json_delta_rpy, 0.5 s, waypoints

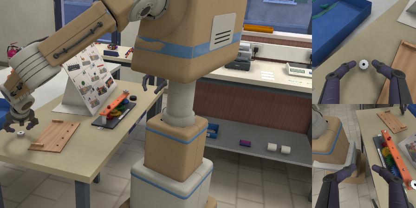R 224 -140 131, -4 64 -77, 100 6 -1, 38, tips 0 -27 146, 0 27 146. L 490 339 33, 56 -30 -77, -47 -88 0, 38, tips 0 27 146, 0 -27 147. Base. Camera -459 911 594, 49 -78 -39, -83 -55 7

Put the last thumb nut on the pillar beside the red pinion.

{"right": {"position": {"x": 0.0, "y": -0.1, "z": 0.1}, "thumb": {"thumb_x": 0.0, "thumb_y": 0.0, "thumb_z": 0.4}, "index": {"index_x": 0.0, "index_y": 0.2, "index_z": 0.0}}, "left": {"position": {"x": 0.9, "y": 0.3, "z": -17.0}, "rotation": {"roll": 0.1, "pitch": 0.2, "yaw": 0.3}, "grip": 0.28, "thumb": {"thumb_x": 0.0, "thumb_y": -2.5, "thumb_z": 0.0}, "index": {"index_x": 0.0, "index_y": 2.9, "index_z": -0.5}}, "base": {"forward": 0.1, "left": 0.1, "turn_left": 0.0}}
